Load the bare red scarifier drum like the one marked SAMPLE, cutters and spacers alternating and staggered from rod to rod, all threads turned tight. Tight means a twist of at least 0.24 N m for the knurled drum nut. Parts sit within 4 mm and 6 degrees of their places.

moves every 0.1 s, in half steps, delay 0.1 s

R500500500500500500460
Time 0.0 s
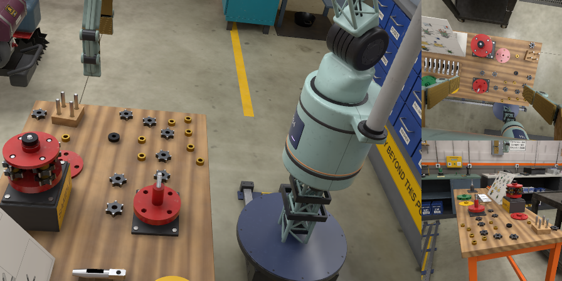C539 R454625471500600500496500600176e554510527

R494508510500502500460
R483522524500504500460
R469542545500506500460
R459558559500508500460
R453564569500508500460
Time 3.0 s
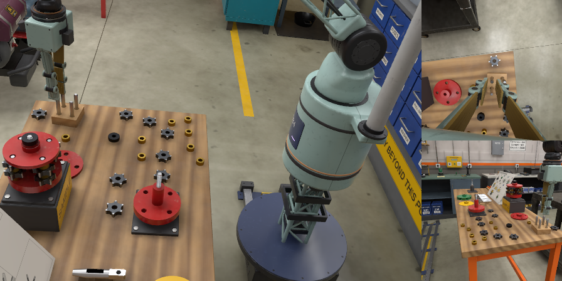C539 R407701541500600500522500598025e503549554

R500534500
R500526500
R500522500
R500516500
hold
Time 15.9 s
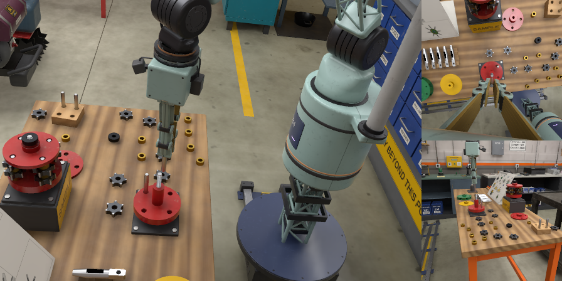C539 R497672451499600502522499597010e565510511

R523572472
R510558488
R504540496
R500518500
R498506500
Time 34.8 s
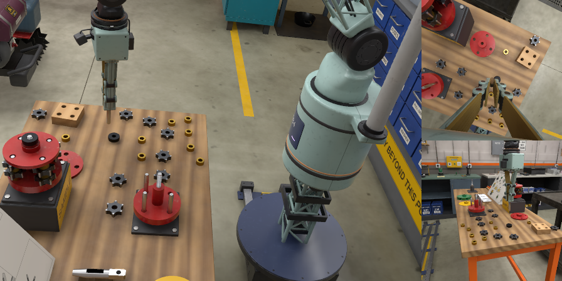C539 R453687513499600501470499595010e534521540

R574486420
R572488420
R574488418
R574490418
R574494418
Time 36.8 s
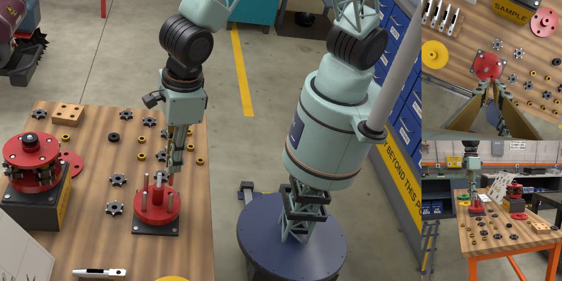C539 R501692462501600500470500595010e558515509

R500540500
R500532502
R500526500
R500524500
R500514500
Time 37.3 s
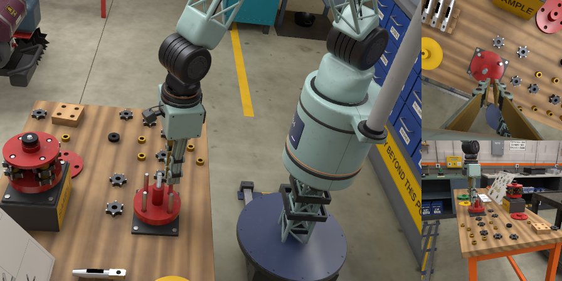C539 R501702462500600500470500595010e553520505

hold
hold
R500502500500500500512
hold
hold
hold
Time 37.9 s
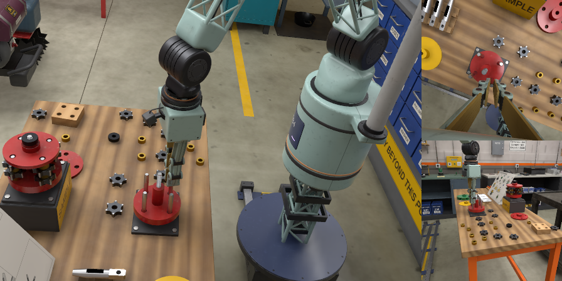C539 R501703462500600500470500595013e552521504

hold
R500498500
hold
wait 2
R500480500500502500500
R500458504500504500500
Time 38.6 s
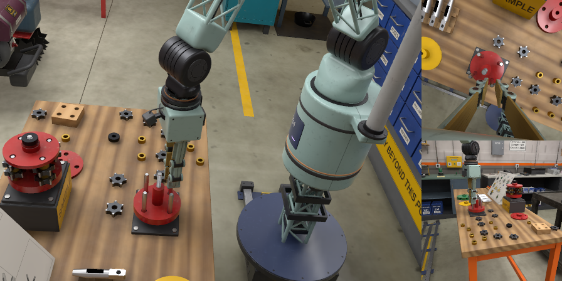C539 R501703462500600500470500595023e552521504

R498446518500506500500
R495454534500510500505
R489472554500514500500
R488494572502518498518
R484518584502518498500
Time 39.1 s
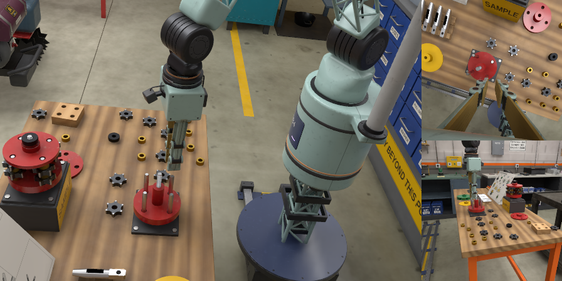C539 R500692469499600499478501597024e557514513

R484534590502518500518
R486546588502518500500
R488552584502518500506
R488558580502516500500
R488560578502516502500
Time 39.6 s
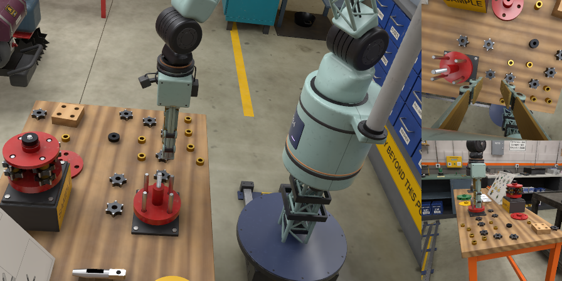C539 R496701492501600499495501600055e548515523

R487558566504516502500
R491550552504514502500
R497540534504510502500
R498528518502506502500
R500514506502504502500
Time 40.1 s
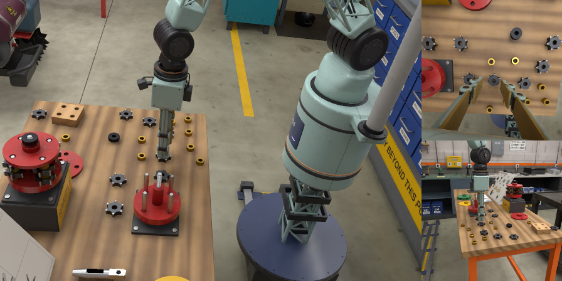C539 R493716508500600499508501600055e536523528

hold
hold
hold
R498514500
R498528500
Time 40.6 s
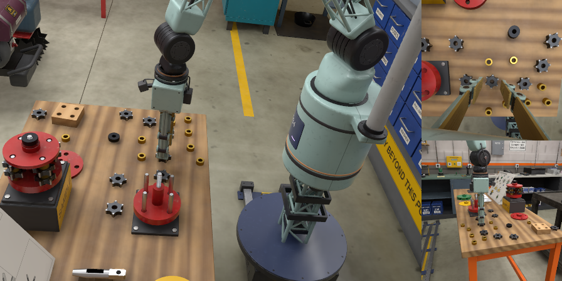C539 R493718509500600500510500600055e535524527

R498534500
R500526500
R500514500500500500500
hold
hold
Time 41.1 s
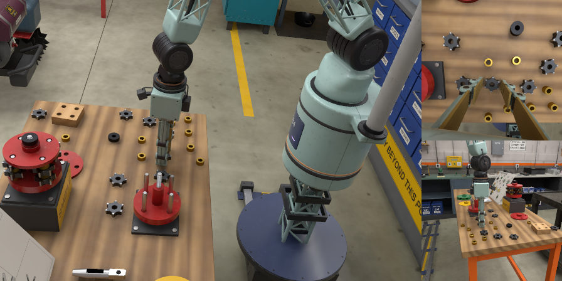C539 R493724509500600500510500600056e530529525

R500500500500500500460
R500500500500500500460
R500500500500500500460
R500500500500500500460
R500500500500500500490
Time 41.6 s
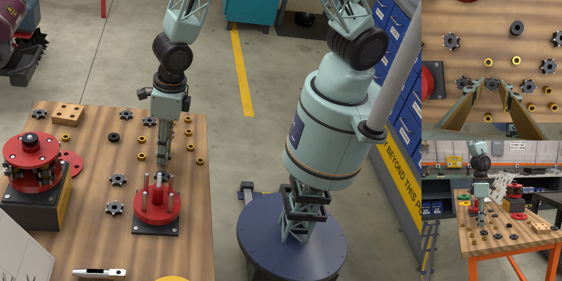C539 R493724509500600500510500600042e530528525

R500500500500500500490
R500500500500500500490
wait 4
R498478490500504500500
R496454478500508500500
R493434456500512500500
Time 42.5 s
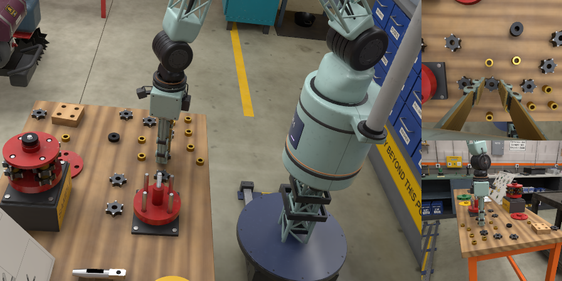C539 R493721507500600500512500599042e531528525

R489428434500516500500
R486426420500516498500
R484428416500516500500
R484434414498516500500
R486438410498518500500
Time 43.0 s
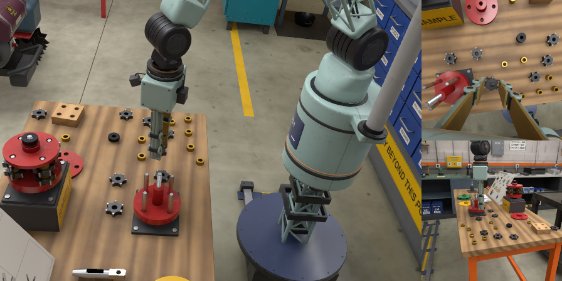C539 R489702489500600501526499596042e544519521

R484446408496518500500
R482454408496518500500
R484470418496518500500
R487490432498516500500
R491512458498512500500
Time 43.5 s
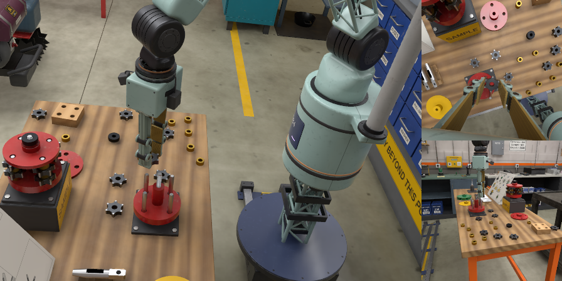C539 R485690465500600501543499590042e551518512

R496522478496506500500
R498516494
R500504500
hold
R500500500500502500500
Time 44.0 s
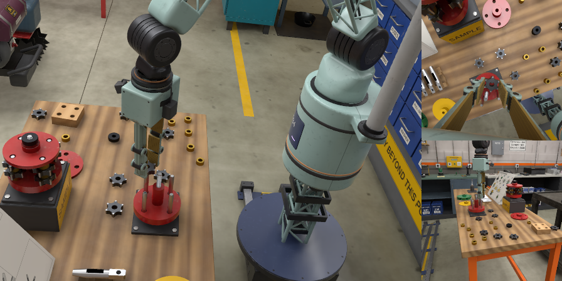C539 R484693461500600500546500589042e549521508

hold
hold
R502514502
R502530502
R500540500
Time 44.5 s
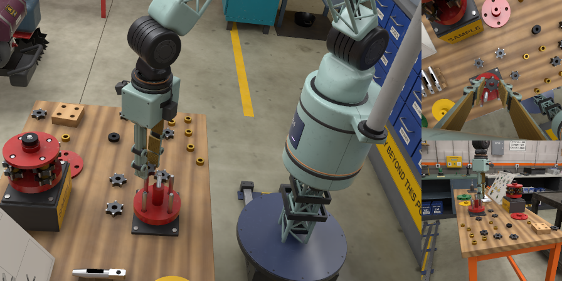C539 R485695461500600500547500588042e548522508

R500538500
R500538500
R500540500
R500540500
R500538500
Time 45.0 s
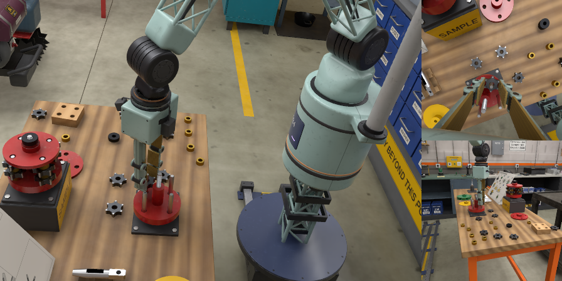C539 R485706461501600500547500588042e543528504

R500532500
R500526500
hold
hold
hold
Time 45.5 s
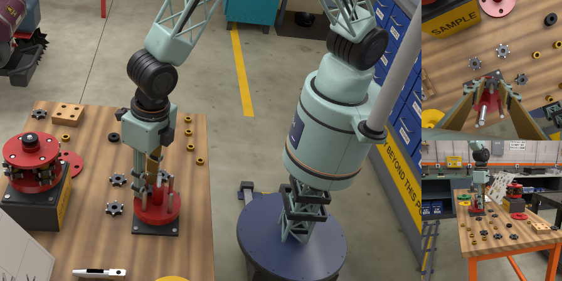C539 R485713461500600500547500588042e540532502

R500502500500500500510
R500502500500500500509
hold
hold
hold
hold
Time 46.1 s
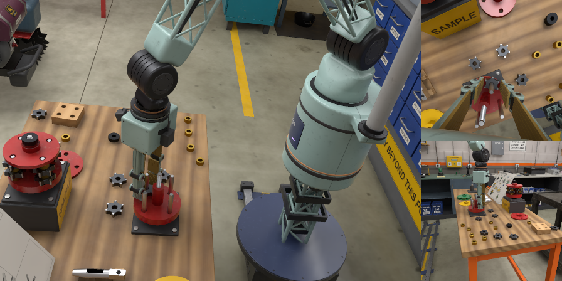C539 R485713461500600500547500588051e539532502

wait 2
R498482502
R494464506
R476460523
R453470541
R433482559
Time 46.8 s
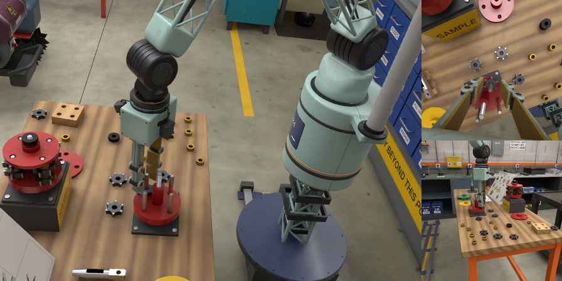C539 R483707463500600500547500588051e541529505

R423486568500498500500
R418494572
R416496574
R418500574
R418502574502500502503
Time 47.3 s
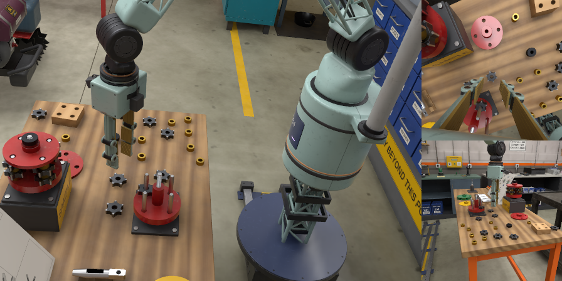C539 R462703481501600499546500589051e531531518

R418502574502500502503
R418504574
R417506572502500504500
R417508572
R418510574
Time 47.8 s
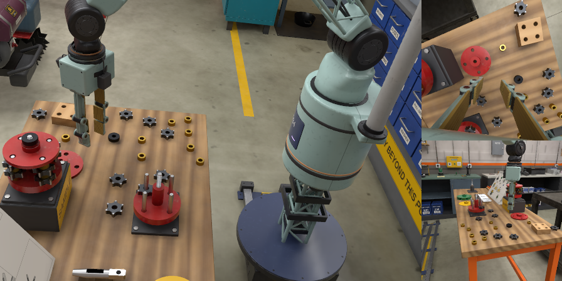C539 R440704501502600499546500589054e519537530

R416510574
R417512572502500504503
R417512572
R419516572
R419518572
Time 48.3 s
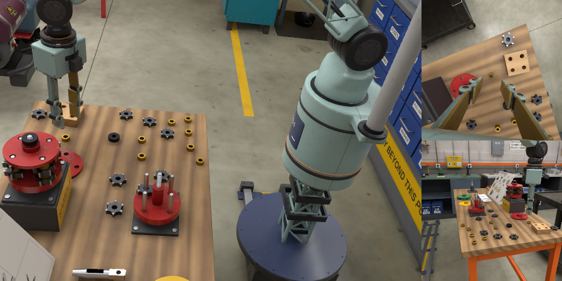C539 R418707521502600499546500589057e506548542

R417522572
R419524570502498504500
R427528564
R439530551
R459530535
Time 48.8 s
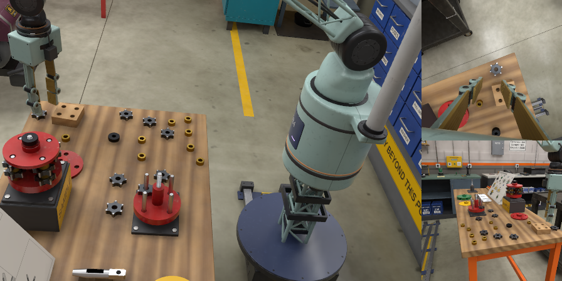C539 R396712540502600500545499589057e493564553

R478526518
R490514506
hold
hold
R502500498500500502500
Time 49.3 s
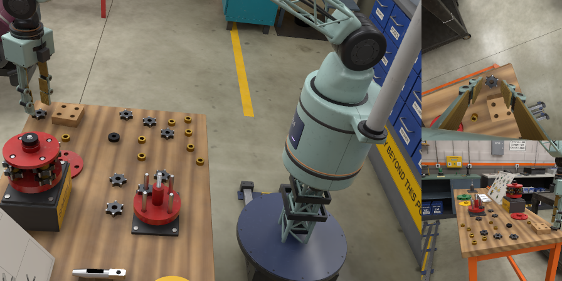C539 R390717545501600500545500589057e490571556

hold
R500504500
R500516498
R500530498
R500532500
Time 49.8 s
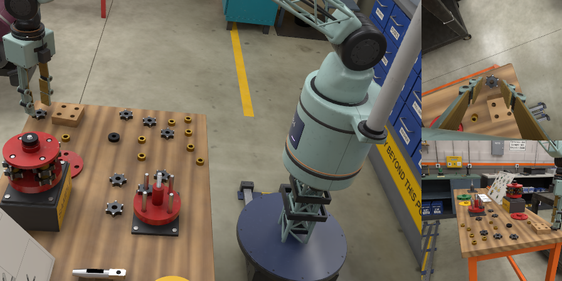C539 R390719545500600500545500589057e490571555

R500524500
R500512500
R500506500
hold
R500500500500500500460
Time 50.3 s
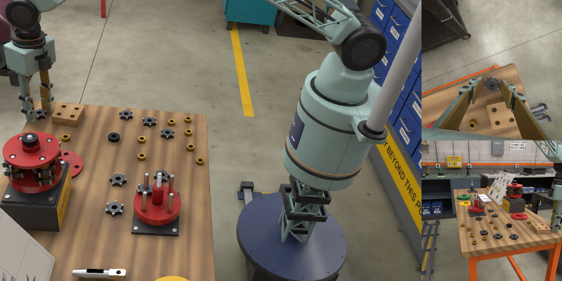C539 R390724545500600500545500589057e488574555

R500500500500500500460
R500500500500500500460
R500500500500500500460
R500500500500500500490
R500500500500500500490
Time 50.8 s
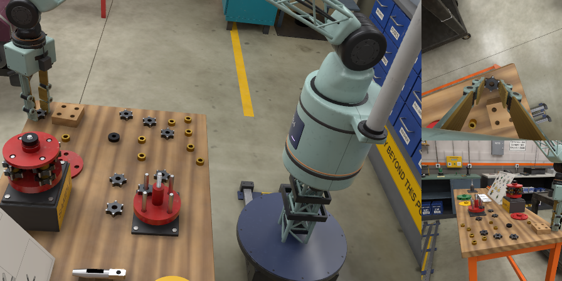C539 R390724545500600500545500589042e488574555

R500500500500500500490
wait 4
R506480496
R514458488
R531436471
R549432455
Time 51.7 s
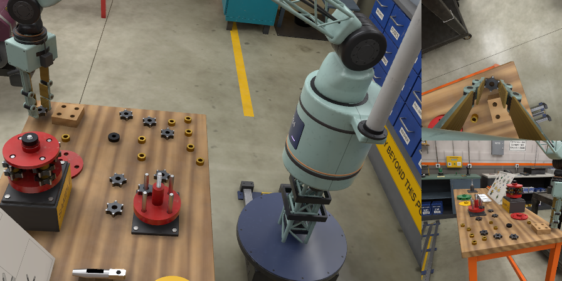C539 R392718543499600500545501589042e490570555

R563436445
R567442439
R571450437
R573454434
R573458434
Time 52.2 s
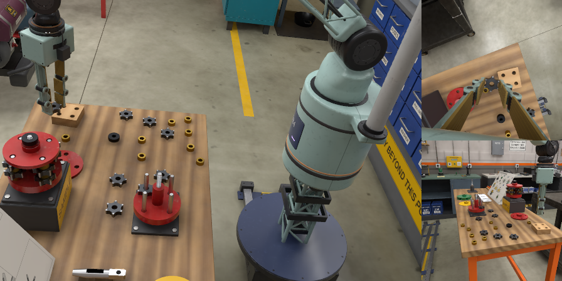C539 R410703527498600500545501589042e504550546

R575460434
R577462432
R575464432500502496500
R575468432
R577470430
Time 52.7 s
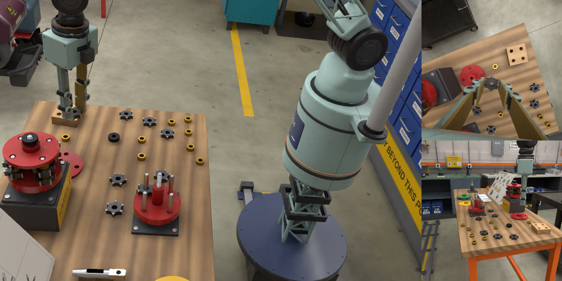C539 R430693510498600501546500589042e518536537

R577470430
R577472430
R579474430
R579476430
R579480430
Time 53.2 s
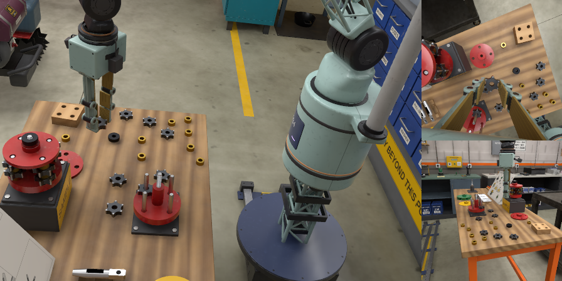C539 R451686491498600501546500589042e533525528

R577482428
R579484428
R579486428
R581488428498502496500
R579494428
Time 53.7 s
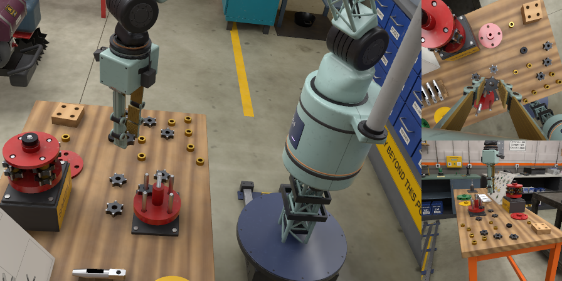C539 R472681472498600501546500589042e547518518

R579498428
R579504428
R579514428
R575524432
R561538445
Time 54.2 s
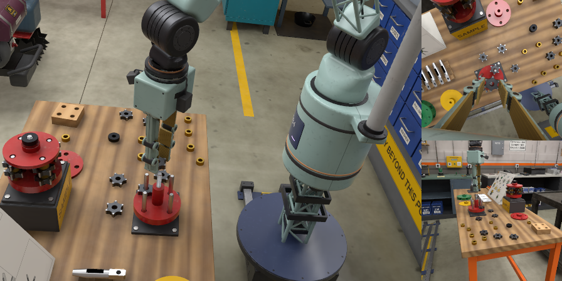C539 R493683453499600501547500588042e558516508

R545548459
R525544475
R512532490
R502516498
R498506500
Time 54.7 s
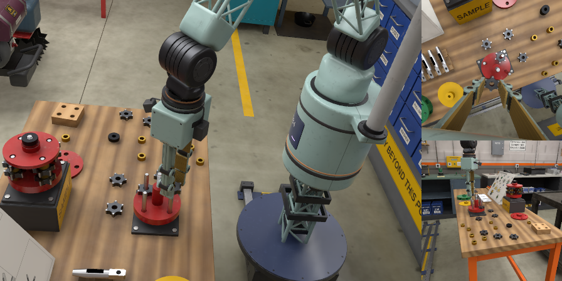C539 R502693445500600501547499588042e559520499

hold
hold
R502514500
R502530500
R500540500
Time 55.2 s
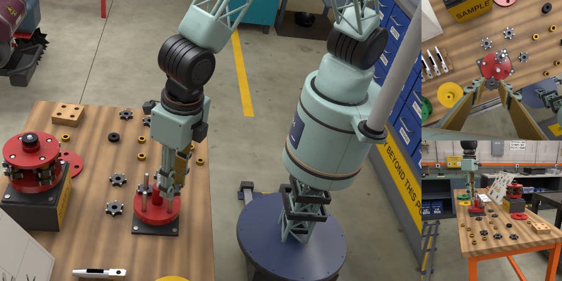C539 R502695445500600500547500588042e558521499

R500538500
R500538500
R500540500
R500540500
R500540500
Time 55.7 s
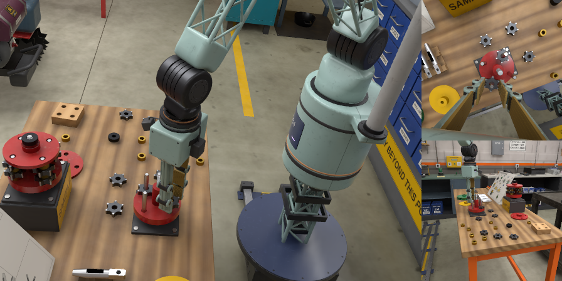C539 R502706445500600500547499588042e553526494

R500530500
R500522500
R500512500
R500504500
hold
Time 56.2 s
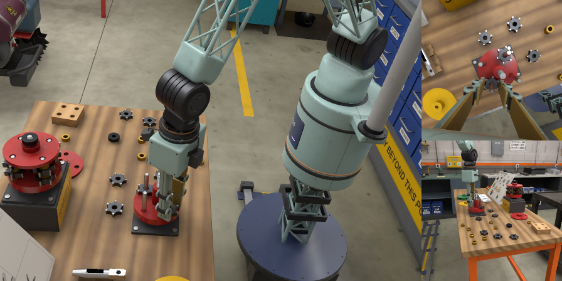C539 R502713445500600500547500588042e550531491

hold
R500502500500500500510
R500502500500500500509
hold
hold
hold
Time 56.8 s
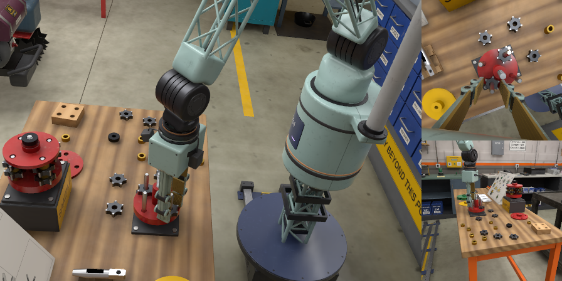C539 R502713445500600500547500588051e550531491

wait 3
R500474500
R502446502500500500494
R504420512500496500500
R509416526500492500489
R515426546500488500500
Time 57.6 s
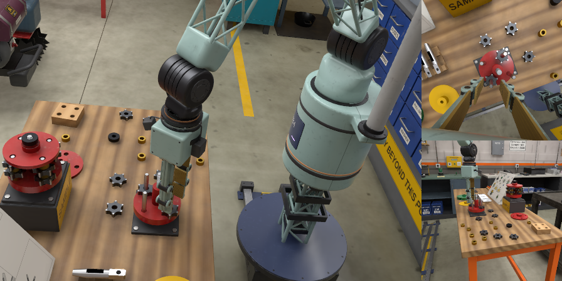C539 R502703446500600500546500589048e555524496

R521448566502486498500
R526478585502484498500
R530500599502482498500
R534518605502482498500
R532532603504482498500
